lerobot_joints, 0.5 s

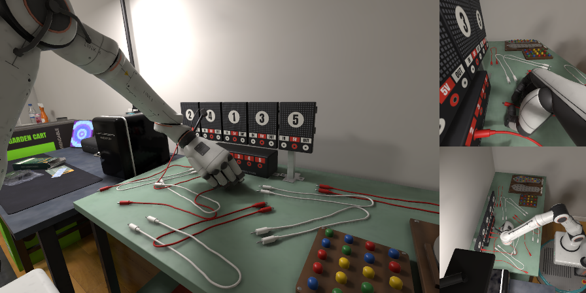R joints -18 27 102 -77 81 147, 675 -28 790, 52 -20 -83, -37 -93 0, 4, tips 24 48 155, 25 85 157, 9 62 105, -14 57 94, -30 55 85. Torso joints 328. Base. Camera 125 -385 1097, 77 58 -28, 59 -81 -6
{"j1.pos": -17.8, "j2.pos": 26.7, "j3.pos": 101.5, "j4.pos": -77.1, "j5.pos": 80.5, "j6.pos": 147.2, "grip.pos": 3, "thumb_x.pos": 24.1, "thumb_y.pos": 48.3, "thumb_z.pos": 154.6, "index_x.pos": 25.4, "index_y.pos": 85.2, "index_z.pos": 157.1, "middle_x.pos": 8.8, "middle_y.pos": 61.7, "middle_z.pos": 105.1, "ring_x.pos": -13.8, "ring_y.pos": 56.9, "ring_z.pos": 93.6, "little_x.pos": -30.1, "little_y.pos": 55.1, "little_z.pos": 85.0, "t1.pos": 327.9, "forward.pos": 0.0, "left.pos": 0.0, "turn_left.pos": 0.0}

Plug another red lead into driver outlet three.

{"j1.pos": -17.6, "j2.pos": 28.8, "j3.pos": 101.1, "j4.pos": -77.4, "j5.pos": 79.1, "j6.pos": 149.4, "grip.pos": 3, "thumb_x.pos": 24.1, "thumb_y.pos": 48.4, "thumb_z.pos": 154.6, "index_x.pos": 25.2, "index_y.pos": 84.9, "index_z.pos": 157.1, "middle_x.pos": 8.4, "middle_y.pos": 61.2, "middle_z.pos": 105.0, "ring_x.pos": -13.8, "ring_y.pos": 56.9, "ring_z.pos": 93.5, "little_x.pos": -29.8, "little_y.pos": 55.1, "little_z.pos": 85.0, "t1.pos": 327.9, "forward.pos": -0.2, "left.pos": 0.2, "turn_left.pos": 0.0}
